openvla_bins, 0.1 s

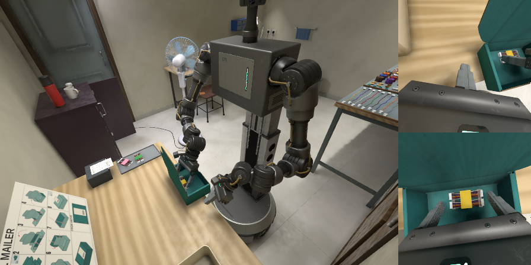R -87 241 931, -35 90 26, -59 -43 69, 100. L 36 298 771, -63 68 38, -15 -58 80, 0. Base. Camera 1584, -8 -80 -60

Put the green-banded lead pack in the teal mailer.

129 117 124 121 117 122 233 128 128 128 128 128 128 0 128 128 128
